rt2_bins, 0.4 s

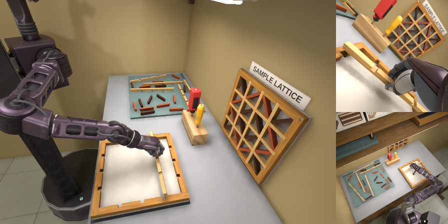R 193 -632 60, 18 -22 -96, 79 -54 27, 7, tips 12 30 105, 20 50 105, 5 50 105, -8 36 47, -18 35 43. Base. Camera -111 -953 614, 59 53 -61, 69 -72 5

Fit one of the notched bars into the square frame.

0 128 128 120 128 128 128 255 128 128 128 128 128 128 128 128 128 128 128 128 128 128 128 128 128 128
